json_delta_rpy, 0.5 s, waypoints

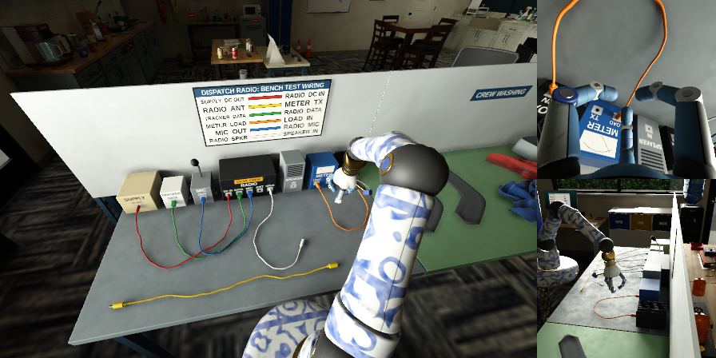R 566 -244 92, 16 -1 -99, 2 100 0, 28, tips 0 -22 133, 19 11 132, -19 11 133. Base. Head -10 42. Camera 22 137 721, 73 -13 -67, -17 -99 0

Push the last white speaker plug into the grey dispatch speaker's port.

{"arm": {"position": {"x": -112.0, "y": 150.4, "z": -32.1}, "rotation": {"roll": 0.8, "pitch": 7.4, "yaw": -26.9}, "thumb": {"thumb_x": 0.0, "thumb_y": -0.1, "thumb_z": 0.0}, "index": {"index_x": -0.1, "index_y": -0.1, "index_z": 0.8}, "middle": {"middle_x": 0.4, "middle_y": -0.5, "middle_z": -0.1}}, "base": {"forward": 0.0, "left": 0.1, "turn_left": 0.0}}
